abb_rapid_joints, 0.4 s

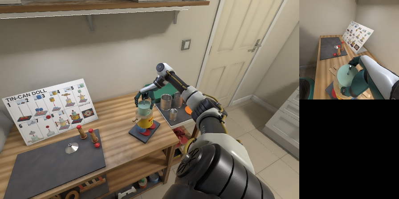R joints 21 62 72 101 -86 -28, 426 -492 995, -19 44 -88, 91 42 1, 65, tips 14 6 124, 24 85 126, 6 87 125, -10 43 56, -22 42 51. Torso joints 397. Base. Head -51 39. Camera 51 -73 1510, 48 -60 -64, -78 -63 1
MoveAbsJ [21.4,62.5,72.2,101.1,-86.1,-28.0], vmax, fine, tool0;
g_MoveTo 65.0;
Set_thumb [13.8,6.1,124.2];
Set_index [23.9,85.4,125.6];
Set_middle [6.3,86.7,125.4];
Set_ring [-10.0,42.9,56.1];
Set_little [-22.1,42.2,50.6];
Set_torso [397.0];
Set_base [0.0,0.0,0.0];
Set_head [-51.0,39.1];

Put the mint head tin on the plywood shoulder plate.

MoveAbsJ [21.6,62.0,71.6,100.6,-86.2,-28.6], vmax, fine, tool0;
g_MoveTo 50.0;
Set_thumb [16.7,37.9,119.3];
Set_index [21.8,68.6,123.6];
Set_middle [5.5,71.8,122.6];
Set_ring [-10.2,42.2,56.0];
Set_little [-21.6,41.8,50.7];
